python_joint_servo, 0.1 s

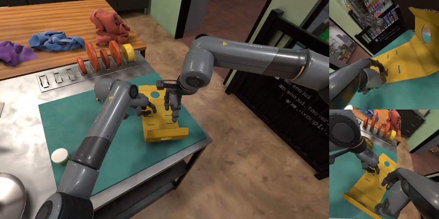R joints 96 51 -85 90 -93 77 -110, 543 -29 154, -31 6 -95, 93 -17 -32, 52, tips 17 11 123, 27 80 125, 6 79 124, -16 80 122. L joints 48 27 -34 76 73 -72 -39, 648 51 21, 0 -3 -100, -27 96 -3, 0, tips 36 -78 94, 30 -110 120, 6 -40 65, -13 -37 60. Torso joints 563. Base. Camera 218 181 636, 55 -30 -78, -33 -94 13
right.servo_j([1.676, 0.896, -1.485, 1.572, -1.618, 1.339, -1.923])
right.gripper.move(0.052)
right.move_thumb(0.017, 0.011, 0.123)
right.move_index(0.027, 0.080, 0.125)
right.move_middle(0.006, 0.079, 0.124)
right.move_ring(-0.016, 0.080, 0.122)
left.servo_j([0.845, 0.479, -0.596, 1.333, 1.274, -1.257, -0.674])
left.gripper.move(0.000)
left.move_thumb(0.036, -0.078, 0.094)
left.move_index(0.030, -0.110, 0.120)
left.move_middle(0.006, -0.040, 0.065)
left.move_ring(-0.013, -0.037, 0.060)
torso.move(0.563)
base.move(0.000, 0.000, 0.000)

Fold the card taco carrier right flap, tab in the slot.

right.servo_j([1.743, 0.934, -1.530, 1.763, -1.751, 1.315, -1.729])
right.gripper.move(0.078)
right.move_thumb(0.017, -0.002, 0.123)
right.move_index(0.028, 0.093, 0.124)
right.move_middle(0.006, 0.094, 0.124)
right.move_ring(-0.017, 0.094, 0.121)
left.servo_j([0.856, 0.473, -0.619, 1.314, 1.254, -1.266, -0.667])
left.move_index(0.029, -0.100, 0.124)
left.move_middle(0.006, -0.040, 0.066)
torso.move(0.561)
